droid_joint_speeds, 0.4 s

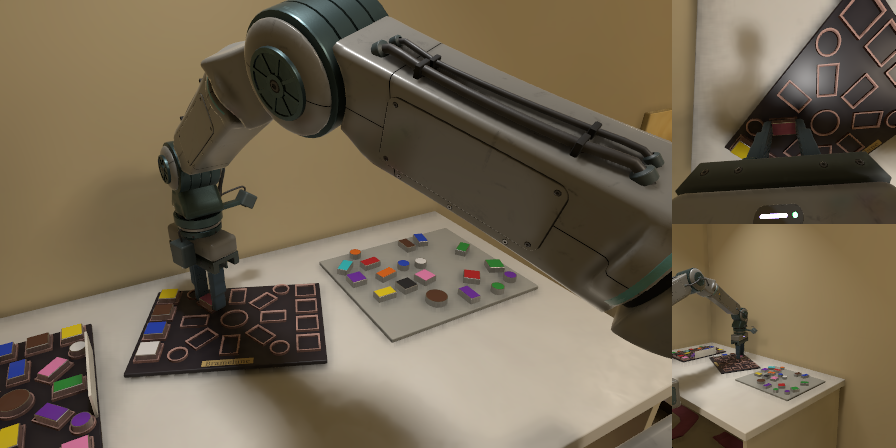R joints -27 65 -16 62 18 56 76, 686 217 26, -1 1 -100, -92 -40 0, 33. Torso joints 538. Base. Camera 31 319 469, 80 -40 -45, -45 -89 -1

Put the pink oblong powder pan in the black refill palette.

[0.00, -0.02, 0.00, 0.02, 0.00, -0.01, 0.00, 0.56, 0.000, 0.000, 0.000, 0.000]
